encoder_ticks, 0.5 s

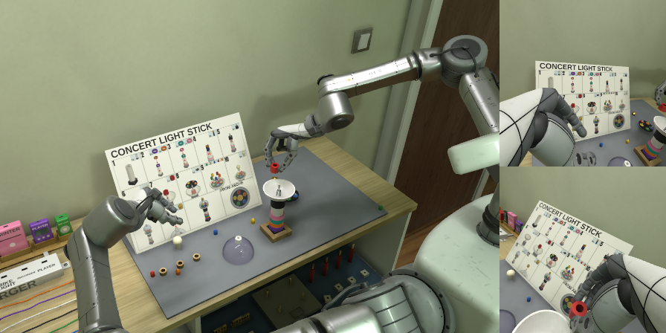R joints 107 54 -103 97 -96 32 -113, 653 -25 219, -1 32 -95, 97 24 7, 17, tips 16 33 134, 25 67 135, 6 66 135, -11 47 60. L joints 36 81 -32 91 -55 50 -172, 608 322 245, -11 -69 -71, -99 16 0, 13, tips 15 -30 134, 16 -71 135, 7 -47 80, -11 -43 71. Torso joints 645. Base. Camera -137 686 986, 64 -50 -59, -60 -80 3
3265,2667,877,3155,953,2412,758,17,16,33,134,25,67,135,6,66,135,-11,47,60,2453,2971,1688,3084,1425,2619,91,13,15,-30,134,16,-71,135,7,-47,80,-11,-43,71,645,0,0,2048

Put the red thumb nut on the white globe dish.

3273,2665,889,3228,918,2415,787,2,16,49,130,24,59,132,6,59,132,-11,46,60,2454,2971,1687,3085,1424,2619,92,13,15,-30,134,16,-71,135,7,-47,80,-11,-43,71,645,0,0,2048
